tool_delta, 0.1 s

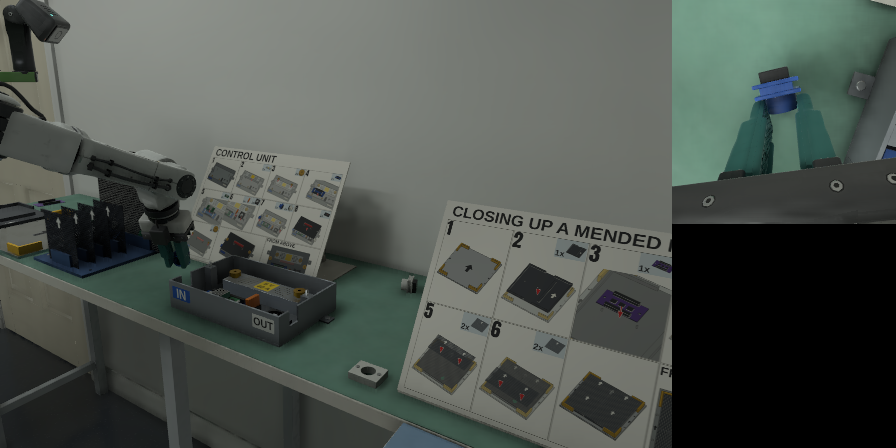R -344 396 1033, 5 94 34, 99 0 -13, 24. Base. Camera 452, 0 29 96, 100 -1 0

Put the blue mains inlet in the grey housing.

R511502465495500515476
